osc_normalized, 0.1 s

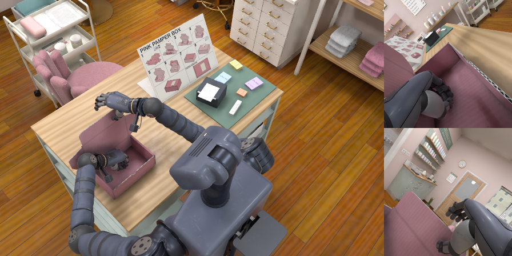R 633 -45 1134, 52 24 -82, 74 35 57, 58, tips 15 10 124, 21 83 125, 4 83 125, -13 83 122, -27 85 109. L 549 -10 855, 1 -13 -99, 3 99 -13, 0, tips 15 -43 121, 21 -56 124, 5 -58 125, -13 -61 122, -27 -63 109. Base. Camera -181 371 2233, 39 -44 -81, -72 -69 3

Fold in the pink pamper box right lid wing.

[-0.003, 0.003, -0.054, 0.000, 0.000, 0.000, -0.19, 0.000, 0.000, 0.000, 0.000, 0.000, 0.000, 0.000, 0.000, 0.000, 0.000, 0.000, 0.000, 0.000, 0.000, 0.000, 0.000, 0.000, 0.000, 0.000, 0.000, 0.000, 0.80, 0.000, 0.000, 0.000, 0.000, 0.000, 0.000, 0.000, 0.000, 0.000, 0.000, 0.000, 0.000, 0.000, 0.000, 0.000, 0.000, 0.000, 0.000]
